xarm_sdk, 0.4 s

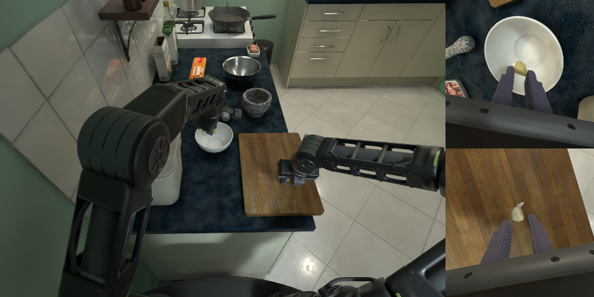R 480 -235 36, 30 -3 -95, -11 -99 0, 28. L 657 29 117, 40 4 -91, -81 48 -34, 18. Camera 51 -3 704, 66 -1 -76, -2 -100 0
right.set_servo_cartesian([479.9, -235.5, 35.6, -179.9, -17.8, -6.1])
right.set_gripper_position(213)
left.set_servo_cartesian([656.9, 29.0, 116.5, -159.8, 12.9, -116.1])
left.set_gripper_position(139)

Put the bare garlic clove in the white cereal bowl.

right.set_servo_cartesian([476.7, -235.3, 51.5, -179.8, -18.2, -6.1])
right.set_gripper_position(244)
left.set_servo_cartesian([661.4, 30.0, 99.1, -159.7, 12.9, -116.1])
left.set_gripper_position(81)
